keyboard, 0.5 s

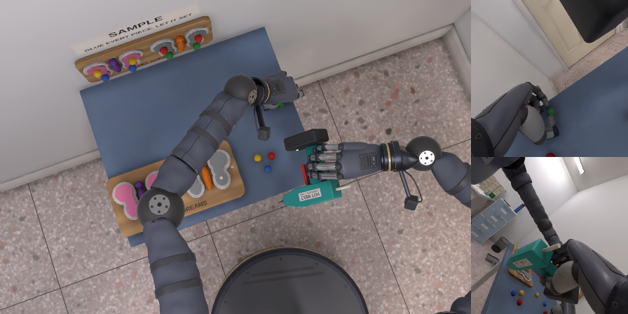R 175 1220 149, -72 69 7, -69 -69 -22, 22, tips 16 26 125, 22 64 125, 4 63 125, -12 62 122, -28 60 109. L 110 1382 336, 0 100 0, -94 0 -35, 11, tips 17 -29 106, 17 -65 108, 7 -44 74, -10 -40 66, -21 -39 60. Base. Camera 2164, 0 99 14, 100 0 0

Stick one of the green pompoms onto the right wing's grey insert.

R> x15 thumb 1 0 0 index -1 1 1 L> f2 x8 thumb 0 -1 0 index 0 5 0
